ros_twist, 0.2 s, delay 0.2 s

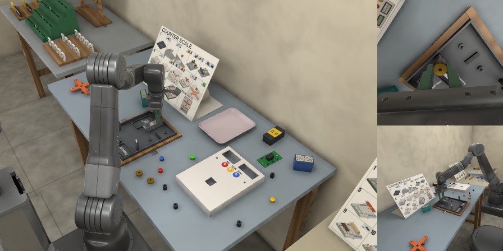R 500 347 51, 0 0 -100, -64 -77 0, 25. Base. Camera -113 -708 1050, 45 61 -65, 80 -60 -1

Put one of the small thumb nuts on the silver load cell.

twist: {linear: {x: 0.000, y: 0.000, z: 0.000}, angular: {x: -0.01, y: 0.00, z: -2.13}}
gripper: {position: 0.000}
cmd_vel: {linear: {x: 0.000, y: 0.000}, angular: {z: 0.00}}
